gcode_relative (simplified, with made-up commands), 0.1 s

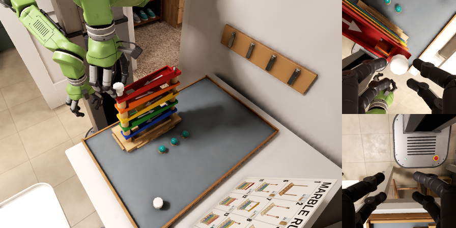R 134 -186 811, -9 0 -100, 0 100 0, 44, tips 18 -30 146, 18 30 147, -18 30 146, -18 -30 147. L 326 -139 1046, 0 0 -100, 56 -83 0, 40, tips 18 29 146, 18 -27 147, -18 -21 145, -18 21 145. Base. Camera 751 -303 1446, -48 44 -76, 62 78 6

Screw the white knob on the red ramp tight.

T1 G91 G1 X0.0 Y0.0 Z0.0 A0.0 B0.0 C0.0 S43.7
T2 G91 G1 X2.6 Y-2.0 Z0.2 A0.1 B0.0 C12.2 S38.8
T2 M100 (middle) 0.0 -1.1 0.5
T2 M100 (ring) 0.0 1.4 0.5
